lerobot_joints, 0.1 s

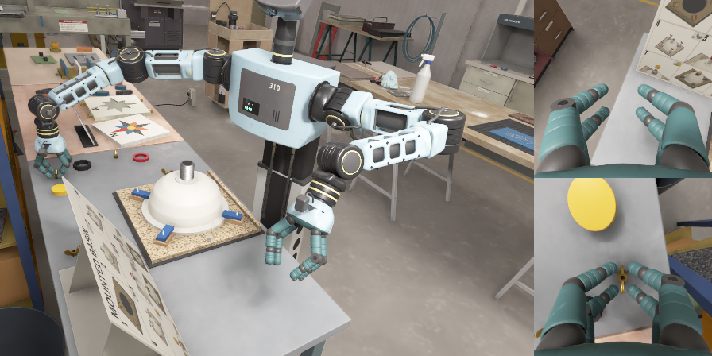R joints 84 59 -111 54 -76 68 -146, 511 -519 22, 0 0 -100, 75 -66 -1, 13, tips 18 -15 130, 19 14 130, -19 14 130, -19 -14 130. L joints -37 103 36 110 -102 52 -55, 555 382 231, 61 -1 -79, -1 -100 0, 38, tips 18 27 131, 19 -27 131, -19 -27 131, -19 27 130. Torso joints 773. Base. Camera 1037 600 712, -74 -45 -50, -57 81 13
{"right_j1.pos": 84.2, "right_j2.pos": 58.9, "right_j3.pos": -111.0, "right_j4.pos": 53.8, "right_j5.pos": -76.2, "right_j6.pos": 67.6, "right_j7.pos": -146.1, "right_grip.pos": 12, "right_thumb_x.pos": 18.4, "right_thumb_y.pos": -15.4, "right_thumb_z.pos": 130.5, "right_index_x.pos": 18.6, "right_index_y.pos": 14.0, "right_index_z.pos": 130.2, "right_middle_x.pos": -18.6, "right_middle_y.pos": 14.0, "right_middle_z.pos": 130.0, "right_ring_x.pos": -18.6, "right_ring_y.pos": -14.1, "right_ring_z.pos": 130.4, "left_j1.pos": -37.1, "left_j2.pos": 102.8, "left_j3.pos": 36.0, "left_j4.pos": 110.4, "left_j5.pos": -101.9, "left_j6.pos": 51.8, "left_j7.pos": -54.9, "left_grip.pos": 34, "left_thumb_x.pos": 18.2, "left_thumb_y.pos": 26.9, "left_thumb_z.pos": 130.6, "left_index_x.pos": 18.6, "left_index_y.pos": -27.0, "left_index_z.pos": 130.8, "left_middle_x.pos": -18.6, "left_middle_y.pos": -27.1, "left_middle_z.pos": 130.5, "left_ring_x.pos": -18.6, "left_ring_y.pos": 26.7, "left_ring_z.pos": 130.5, "t1.pos": 773.2, "forward.pos": 0.0, "left.pos": 0.0, "turn_left.pos": 0.0}

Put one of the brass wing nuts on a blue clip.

{"right_j1.pos": 84.1, "right_j2.pos": 58.8, "right_j3.pos": -111.0, "right_j4.pos": 53.7, "right_j5.pos": -76.2, "right_j6.pos": 67.5, "right_j7.pos": -146.2, "right_grip.pos": 14, "right_thumb_x.pos": 18.4, "right_thumb_y.pos": -14.3, "right_thumb_z.pos": 131.2, "right_index_x.pos": 18.6, "right_index_y.pos": 13.6, "right_index_z.pos": 131.5, "right_middle_x.pos": -18.6, "right_middle_y.pos": 14.6, "right_middle_z.pos": 131.3, "right_ring_x.pos": -18.6, "right_ring_y.pos": -14.0, "right_ring_z.pos": 131.3, "left_j1.pos": -37.1, "left_j2.pos": 102.8, "left_j3.pos": 36.0, "left_j4.pos": 110.3, "left_j5.pos": -101.9, "left_j6.pos": 51.8, "left_j7.pos": -54.9, "left_grip.pos": 34, "left_thumb_x.pos": 18.4, "left_thumb_y.pos": 26.8, "left_thumb_z.pos": 130.4, "left_index_x.pos": 18.6, "left_index_y.pos": -27.1, "left_index_z.pos": 130.8, "left_middle_x.pos": -18.6, "left_middle_y.pos": -26.9, "left_middle_z.pos": 130.5, "left_ring_x.pos": -18.6, "left_ring_y.pos": 26.6, "left_ring_z.pos": 130.5, "t1.pos": 773.2, "forward.pos": 0.0, "left.pos": 0.0, "turn_left.pos": 0.0}
